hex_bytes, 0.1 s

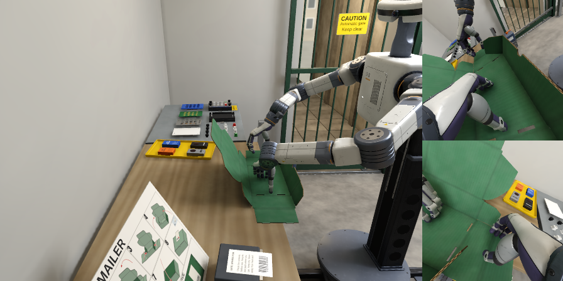R 212 631 1247, 3 96 -29, -100 4 2, 43, tips 15 17 124, 21 75 125, 4 75 125, -13 76 122, -27 75 109. L 213 662 1013, 6 100 3, 5 3 -100, 92, tips 15 8 124, 21 -98 126, 4 -101 125, -13 -102 122, -28 -101 104. Base. Camera 1528, -1 42 91, 100 3 0

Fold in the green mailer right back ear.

7998D17C08748777E5B428018187FF8008297FF80081B7FF80082A7FF8007D27FD800800800800800800310800800800800800800800800800800800800800800800800800800
